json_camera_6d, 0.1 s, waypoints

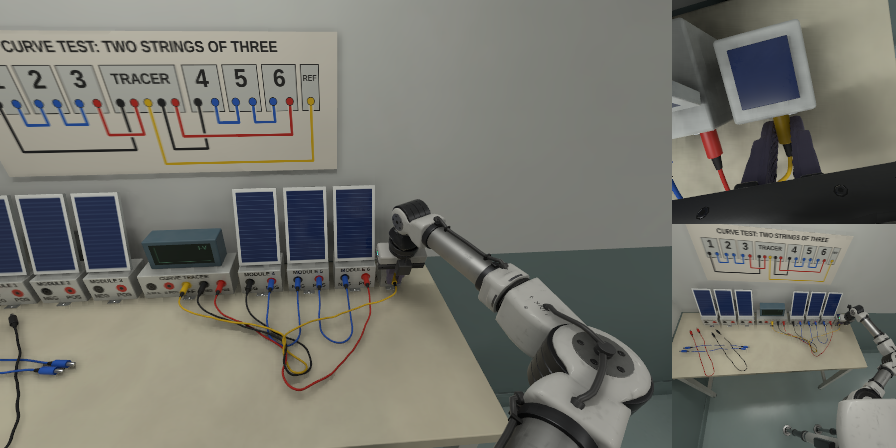R 153 143 779, -2 70 71, 100 -3 6, 14. Base. Head 0 30. Camera 561, 0 -87 -50
{"arm": {"position": [0.153, 0.143, 0.779], "rotation": [-0.063, -0.711, 0.700, 0.998, -0.029, 0.060], "gripper": 0.014}, "base": [0.000, 0.000, 0.000], "head": [0.000, 0.523]}

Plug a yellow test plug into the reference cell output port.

{"arm": {"position": [0.153, 0.144, 0.777], "rotation": [-0.065, -0.709, 0.702, 0.998, -0.030, 0.063], "gripper": 0.029}, "base": [0.000, 0.000, 0.000], "head": [0.002, 0.524]}
